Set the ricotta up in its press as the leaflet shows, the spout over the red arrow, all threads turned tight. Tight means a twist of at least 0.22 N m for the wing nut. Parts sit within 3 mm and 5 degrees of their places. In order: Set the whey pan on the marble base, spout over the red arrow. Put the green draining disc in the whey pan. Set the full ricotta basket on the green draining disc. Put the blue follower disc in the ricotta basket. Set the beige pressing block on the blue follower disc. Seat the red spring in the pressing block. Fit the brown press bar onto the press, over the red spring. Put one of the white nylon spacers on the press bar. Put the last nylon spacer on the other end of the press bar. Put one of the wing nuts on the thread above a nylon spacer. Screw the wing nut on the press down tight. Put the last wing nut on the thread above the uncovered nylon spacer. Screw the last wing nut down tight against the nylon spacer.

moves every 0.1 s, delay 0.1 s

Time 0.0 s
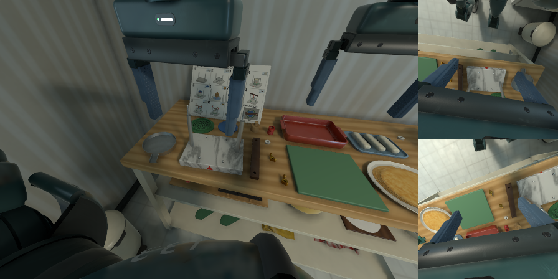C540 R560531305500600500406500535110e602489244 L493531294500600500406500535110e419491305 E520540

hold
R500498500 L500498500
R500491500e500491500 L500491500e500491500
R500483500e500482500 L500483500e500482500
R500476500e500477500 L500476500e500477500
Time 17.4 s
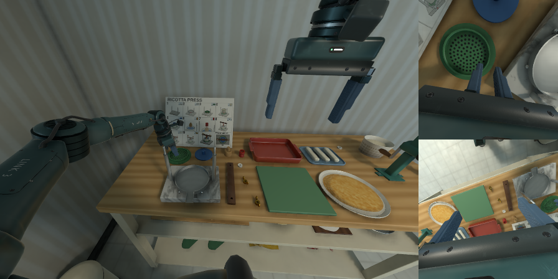C534 R545533315500600500402500518110e598491262 L458620389524597510535501406022e417547316 E510534

hold
hold
L503511500
L506522500
L508527501
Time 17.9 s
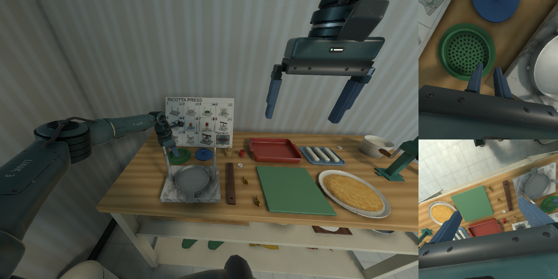C534 R545533315500600500402500518110e598491262 L460624388524597509535500406022e418550317 E510534

L507523502
L505519502
L504516501
L502510501
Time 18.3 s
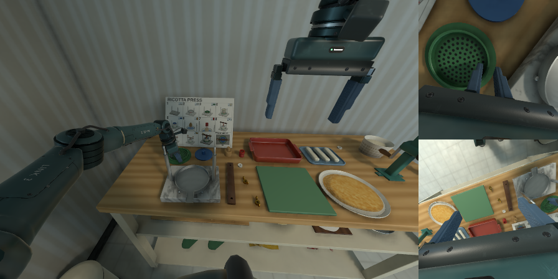C534 R545534315500600500402500518110e598491262 L462633389524597509535500406022e423555317 E510534

hold
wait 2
L500500500500500500478
hold
hold
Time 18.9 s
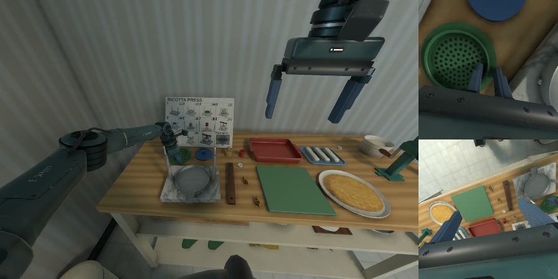C534 R545534315500600500402500518110e598491262 L462634389524597509535500406017e423556317 E510534

hold
hold
hold
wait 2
L500490500e498491501
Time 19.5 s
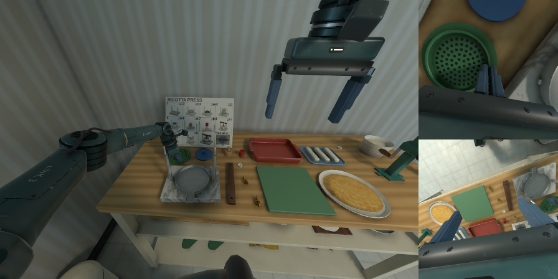C534 R545534315500600500402500518110e598491262 L462634389524597509535500406004e423556317 E510534

L501479499
L505468496500502500500
L511465491500503500500
L523470484500506500500
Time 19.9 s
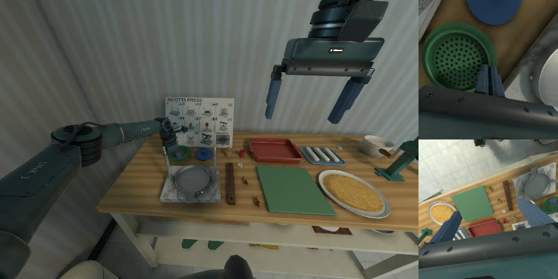C534 R545534315500600500402500518110e598491262 L464625388524597509533500406004e420548317 E510534

L534479475499508500500
L539488469499509501500
L538491466500509500500
L532493461500509500500e496485498
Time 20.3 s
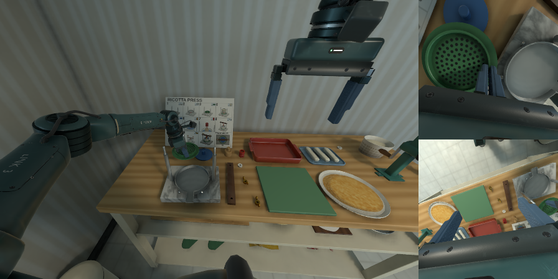C534 R545534315500600500402500518110e598491262 L477616377524597506523500403004e419542317 E510534

L523493456500509500500e489485495
L511493451499509500500e482486492
L501493449499509499500e474489488
L494495449499508499500
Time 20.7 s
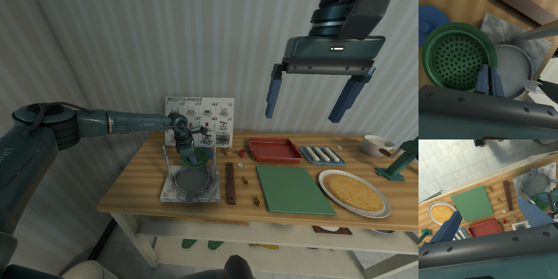C534 R545533315500600500402500518110e598491262 L485613358525597503510500400004e411536314 E510534

L492498451500508500500
L493506462500507500500
L495512476500505500500
L497511489499502500500
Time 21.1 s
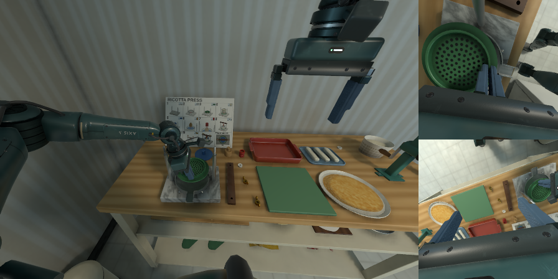C534 R545534315500600500402500518110e598491262 L482614341526597501499501400004e403536309 E510534

hold
hold
hold
hold
hold
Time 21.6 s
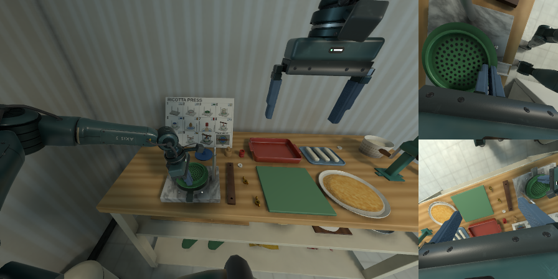C534 R545534315500600500402500518110e598491262 L482615339526597499498500400004e403536309 E510534

hold
L501505500
L501510501
L500511501
L500508501
L500507500
